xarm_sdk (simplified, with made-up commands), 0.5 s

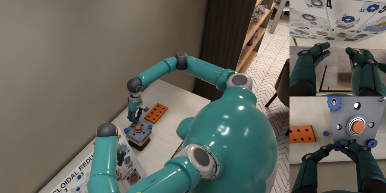R 456 -6 127, 0 1 -100, 1 100 1, 17, tips 0 -20 145, 12 14 146, -12 14 146. L 313 322 218, -1 -1 -100, -1 -100 1, 39, tips 0 29 145, 12 -27 147, -12 -27 147. Base. Camera -83 642 1082, 43 -59 -69, -82 -58 -2
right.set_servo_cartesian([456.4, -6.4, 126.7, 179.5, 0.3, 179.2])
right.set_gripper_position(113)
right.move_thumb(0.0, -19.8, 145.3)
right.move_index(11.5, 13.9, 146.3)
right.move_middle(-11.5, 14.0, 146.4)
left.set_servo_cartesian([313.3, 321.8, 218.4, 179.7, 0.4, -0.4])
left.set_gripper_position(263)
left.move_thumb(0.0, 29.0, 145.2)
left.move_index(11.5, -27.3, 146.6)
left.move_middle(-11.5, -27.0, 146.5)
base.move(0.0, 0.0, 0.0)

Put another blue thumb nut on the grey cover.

right.set_servo_cartesian([457.4, -6.4, 126.2, 179.6, -0.1, 167.5])
right.set_gripper_position(10)
right.move_thumb(0.0, -8.8, 141.3)
right.move_index(11.5, 6.0, 144.3)
right.move_middle(-11.5, 6.6, 144.4)
left.set_servo_cartesian([313.4, 321.9, 218.2, 179.7, 0.5, -0.4])
left.move_thumb(0.0, 29.0, 145.1)
left.move_index(11.5, -26.8, 146.6)
left.move_middle(-11.5, -26.4, 146.4)
base.move(-0.1, 0.2, 0.0)
